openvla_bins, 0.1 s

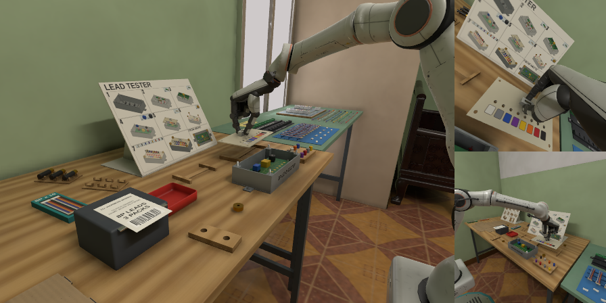R 56 -83 973, -8 94 34, -85 -24 46, 1, tips 22 50 176, 23 81 178, 9 64 89, -14 61 79, -31 60 72. Base. Camera 317, 2 -95 -31

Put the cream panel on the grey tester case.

133 130 110 128 129 129 0 128 128 128 128 128 128 128 128 128 128 128 128 128 128 128 128 128 128
